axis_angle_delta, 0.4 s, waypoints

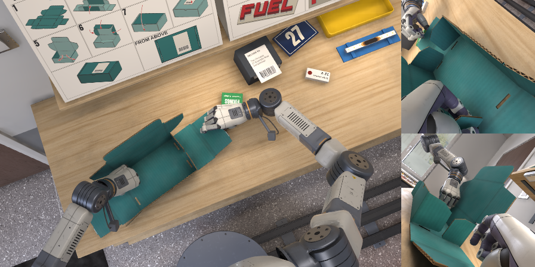R 502 -191 32, 14 67 -73, 15 72 68, 25, tips 16 19 106, 17 74 108, 6 44 75, -10 40 66, -21 39 59. L 480 116 18, 18 12 -98, -2 99 12, 0, tips 15 -38 124, 17 -51 125, 5 -49 123, -12 -46 120, -21 -46 107. Base. Camera 220 -25 1332, 22 -11 -97, -48 -87 -1

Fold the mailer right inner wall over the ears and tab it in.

right position: 0.5 0.9 3.0; rotation: -0.93 0.38 -0.01 1.0; gripper: 2.5; thumb: 0.1 0.0 0.0; index: 0.0 0.1 0.0; middle: 0.0 0.0 -0.1; ring: 0.0 0.0 0.0; little: -0.1 0.0 0.0
left position: 0.0 0.4 -1.8; rotation: 0.32 0.93 0.15 2.6; thumb: 0.4 -2.7 -1.2; index: 0.3 1.4 -0.6; middle: 0.0 0.3 -0.1; ring: 0.0 0.0 0.0; little: -0.7 -0.1 0.1
base: 0.0 0.0 0.0
